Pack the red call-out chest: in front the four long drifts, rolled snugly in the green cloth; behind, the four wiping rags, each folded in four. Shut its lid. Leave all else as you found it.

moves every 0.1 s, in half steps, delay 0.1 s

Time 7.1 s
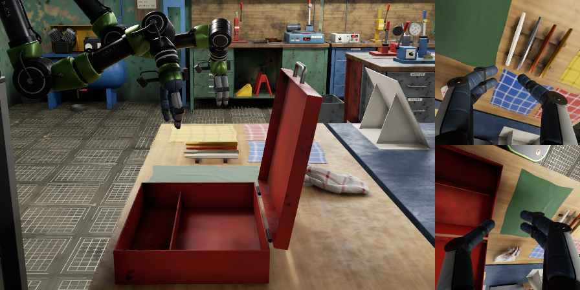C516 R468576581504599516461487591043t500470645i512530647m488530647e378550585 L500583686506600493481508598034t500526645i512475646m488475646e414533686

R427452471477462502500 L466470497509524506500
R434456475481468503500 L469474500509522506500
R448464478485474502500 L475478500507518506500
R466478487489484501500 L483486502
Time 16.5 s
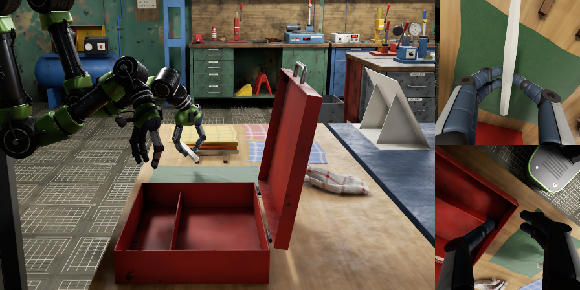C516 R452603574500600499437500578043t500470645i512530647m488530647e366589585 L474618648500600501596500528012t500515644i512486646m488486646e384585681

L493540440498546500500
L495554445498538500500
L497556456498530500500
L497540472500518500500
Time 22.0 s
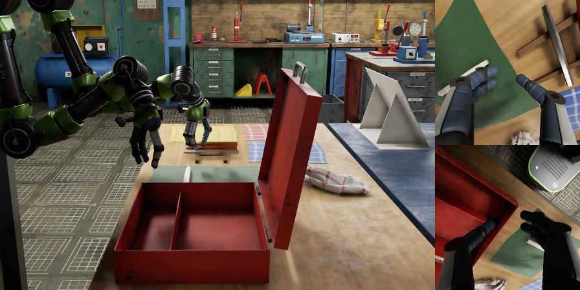C516 R452603574500600499437500578043t500470645i512530647m488530647e366589585 L482619672500600500559500580030t500524645i512477647m488477647e391583684

L524498543500458500500
L525498548502456500500
L524498552502456500500
L523498555500456500500
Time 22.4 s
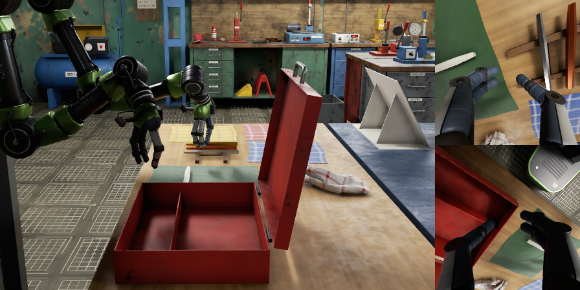C516 R452603574500600499437500578043t500470645i512530647m488530647e366589585 L486619679500600500538500592030t500524645i512477647m488477647e397581684

L523500562500458498500
L523512570500458498500
L523524578500458500500
L520532573500462500500
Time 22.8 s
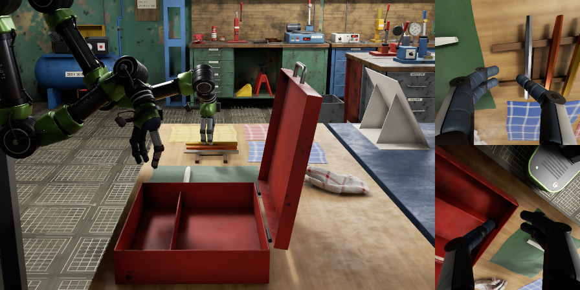C516 R452603574500600499437500578043t500470645i512530647m488530647e366589585 L490619689500600500515500599030t500524645i512477647m488477647e403578686

L515532564500470500500
L508522541
L503512521
hold
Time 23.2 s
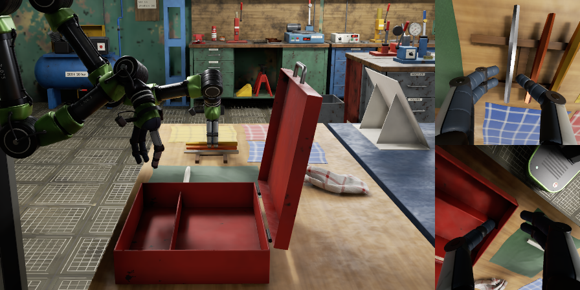C516 R452603574500600499437500578043t500470645i512530647m488530647e366589585 L493624698500600500500500600030t500524645i512477647m488477647e407576689

hold
hold
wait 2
L498512500
L498526500
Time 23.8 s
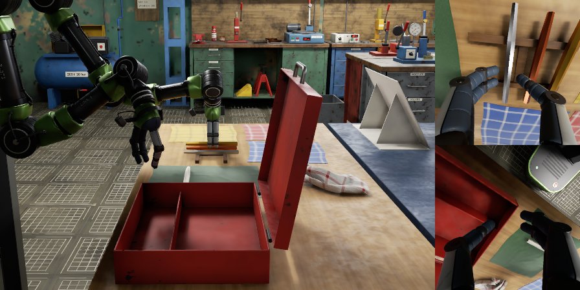C516 R452603574500600499437500578043t500470645i512530647m488530647e366589585 L493625699500600500499500600030t500524645i512477647m488477647e407576690

L498538500
L498540500
L498530500
hold
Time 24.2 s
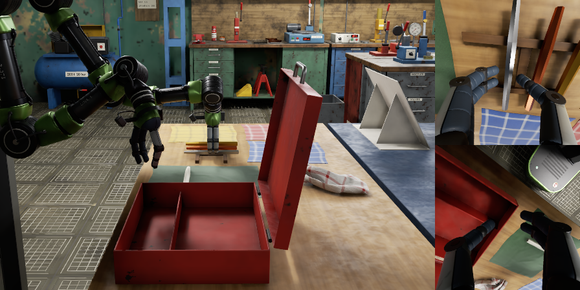C516 R452603574500600499437500578043t500470645i512530647m488530647e366589585 L493631699500600500499500600030t500524645i512477647m488477647e407576690

hold
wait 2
Lt500496500i500505500m500505500
hold
Lt500496500i500506500m500505500
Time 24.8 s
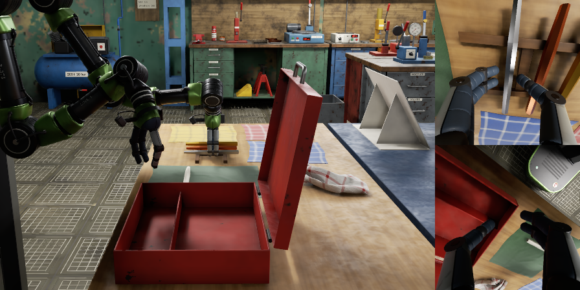C516 R452603574500600499437500578043t500470645i512530647m488530647e366589585 L493632699500600500499500600028t500523645i512478647m488477647e407576690

Lt500496501i500506500m500506500
Lt500496501i500506500m500505500
Lt500495500i500506500m500506500
Lt500499500i500506500m500506500
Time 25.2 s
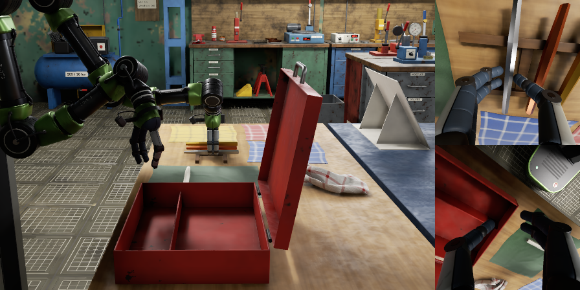C516 R452603574500600499437500578043t500470645i512530647m488530647e366589585 L493632699500600500499500600016t500518646i512485647m488484647e407576690

Li500501500m500506500
Lt500494498i500505498m500503499
Lt500483493i500512495m500510495
Lt500475487i500518491m500517491
Lt500473486i500521490m500519490
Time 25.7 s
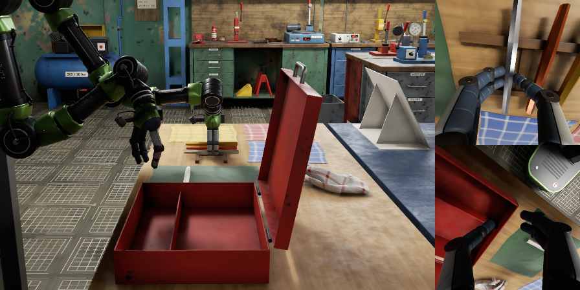C516 R452603574500600499437500578043t500470645i512530647m488530647e366589585 L493632698500600500499500600011t500516646i512488647m488488647e407576690

Lt500475487
Lt500479490i500519491m500517492
Lt500483493i500516493m500514494
Lt500487495i500512495m500510496
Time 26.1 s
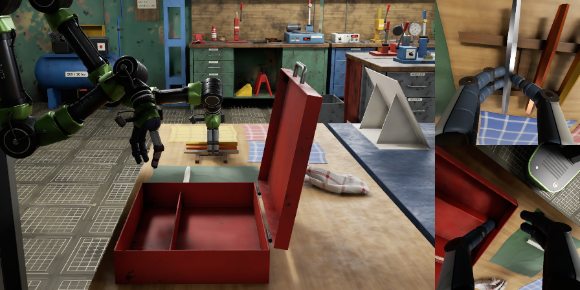C516 R452603574500600499437501578043t500470645i512530647m488530647e366589585 L493632699500600500499500600007t500513644i512489647m488489646e407576690

Lt500491497i500509496m500507497
Lt500495499i500506498m500504499
L498498500t500496499i500504498m500502499
L498480500
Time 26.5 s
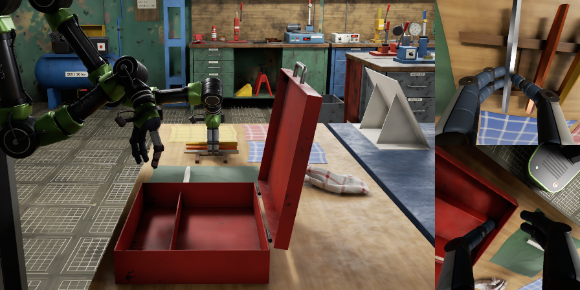C516 R452603574500600499437500578043t500470645i512530647m488530647e366589585 L493632699500600500499500600009t500515645i512489647m488489646e407576690

L498460500
L496444493502510499500
L492440483504520499500t500497499m500502500
L487448464506532500500t500497499i500502500m500502500
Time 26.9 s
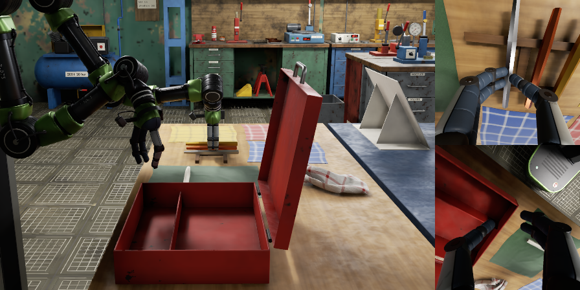C516 R452603574500600499437500578043t500470645i512530647m488530647e366589585 L493627698501600500500500600002t500511644i512492645m488491645e407576689

L481456446508538500500t500501502i500499502m500500502
L477466428509542498500t500500502i500501502m500502501
L473474419511544499500t500499502i500502501m500503501
L471484420509544496500t500496500i500504500m500504500
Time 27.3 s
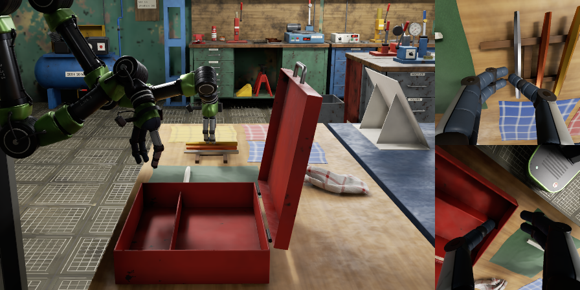C516 R452603574500600499437501578043t500470645i512530647m488530647e366589585 L491619691501600504519496598001t500510645i512492646m488492647e403578686

L474490433509538496500t500495500m500503500
L482494458505526497500t500490496i500508497m500508497
Lt500482490i500515493m500515493
L495498495t500477485i500520489m500520489
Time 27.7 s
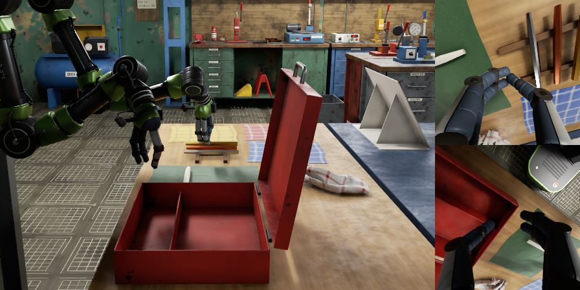C516 R452603574500600499437500578043t500470645i512530647m488530647e366589585 L487617680505600509540490591000t500505645i512496646m488496646e396581683

Lt500484491i500514493m500514493
Lt500491495i500508496m500508496
L499498504t500495498i500504498m500504498
L501498511498494500500t500502499i500498499m500497499
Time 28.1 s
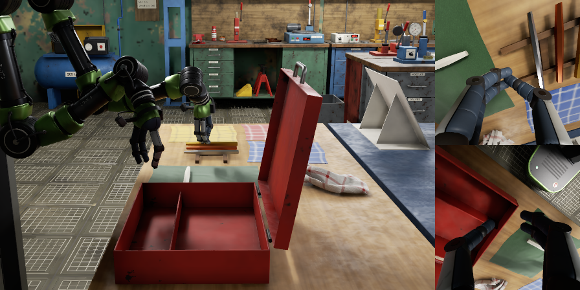C516 R452603574500600499437500578043t500470645i512530647m488530647e366589585 L487617679505599509542490590000t500502643i512499645m488499645e396581683

L504498524498488501500t500513501i500487501m500487501
L509500537493478502500t500519502i500481502m500481502
L512504549493470502500t500518502i500482502m500483502
L513506553491466504500t500510501i500489501
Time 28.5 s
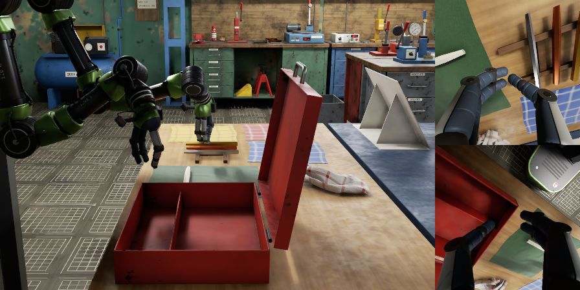C516 R452603574500600499437500578043t500470645i512530647m488530647e366589585 L488617682504600508537491593007t500513644i512489646m488488646e397581684

L514508551491464504500
L514508549491464504500i500499500
L513512545491466502500
L512518542494470500500t500499501m500501500
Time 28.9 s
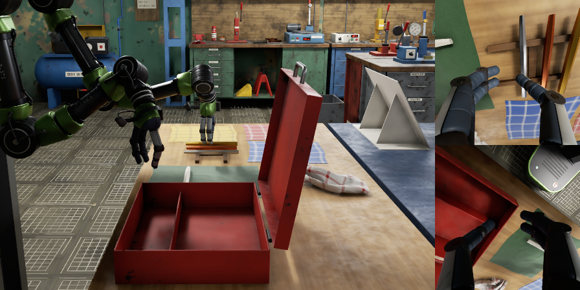C516 R452603574500600499437500578043t500470645i512530647m488530647e366589585 L490619690501600503518497598028t500523645i512478647m488478647e403578686

L510526540496476501500
L510534534498482500500t500499500
L508542527500486500500
L504548517500490500500
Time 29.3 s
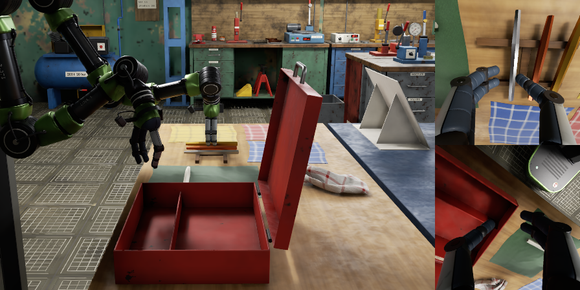C516 R452603574500600499437500578043t500470645i512530647m488530647e366589585 L492622696500600500503500600026t500522646i512478647m488479647e406576689

L502548509
L500542502
L498532500
L498520500
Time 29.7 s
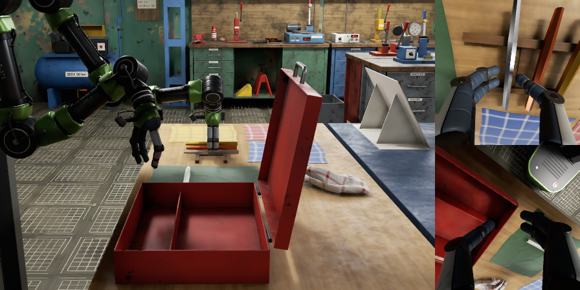C516 R452603574500600499437500578043t500470645i512530647m488530647e366589585 L493630698500600500499500600026t500522645i512478647m488479647e407576690

hold
hold
hold
hold
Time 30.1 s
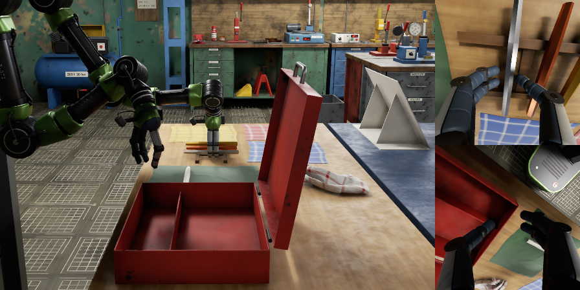C516 R452603574500600499437500578043t500470645i512530647m488530647e366589585 L493633698500600500499500600026t500522645i512478647m488479647e407576690

hold
hold
L498498501
hold
L500498502
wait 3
Li500502499m500502499
Lt500496500i500506499m500506499
Li500506500m500506500
Lt500496500
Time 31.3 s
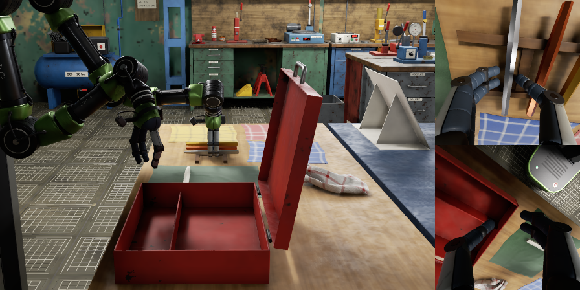C516 R452603574500600499437500578043t500470645i512530647m488530647e366589585 L494633699500600500499500600024t500521645i512480646m488481646e408575690

Lt500496500i500505500m500504500
Lt500496500i500505500m500505500
Lt500501500i500505500m500505500
Lt500501500i500505500m500501500
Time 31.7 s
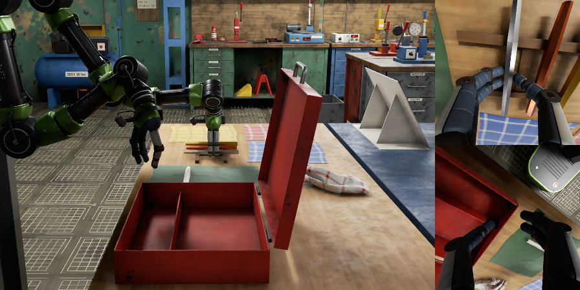C516 R452603574500600499437500578043t500470645i512530647m488530647e366589585 L494633699500600500499500600014t500517646i512486647m488486647e408575690

Lt500493498i500504498m500505498
Lt500482493i500510495m500511495
Lt500474487i500517491m500518491
Lt500475487i500519491m500519491
